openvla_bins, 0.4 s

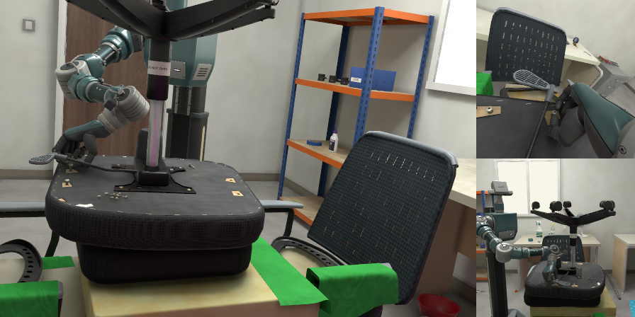R -419 24 1211, -23 97 -10, -97 -22 6, 5, tips 18 32 106, 19 61 109, 6 44 73, -10 40 66, -22 39 59. Camera 1144, 11 -97 -21

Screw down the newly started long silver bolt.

128 130 125 126 128 127 18 127 127 129 127 129 127 128 128 129 128 128 128 128 128 128
